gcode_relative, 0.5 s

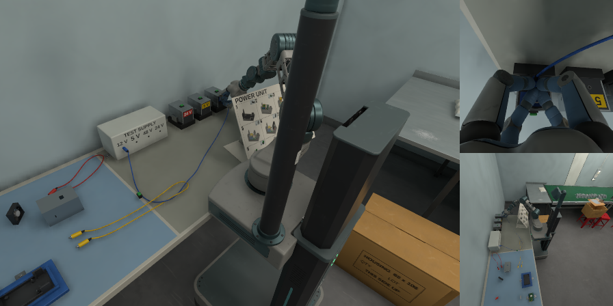R 614 -377 67, 65 7 -75, 44 77 46, 7, tips 0 -16 154, 13 0 154, 0 10 152, -6 0 150. Base. Camera -249 555 735, 51 -59 -63, -73 -68 5

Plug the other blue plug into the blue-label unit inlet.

G91 G1 X8.6 Y0.8 Z1.7 A0.0 B-0.4 C-0.2 S0.0
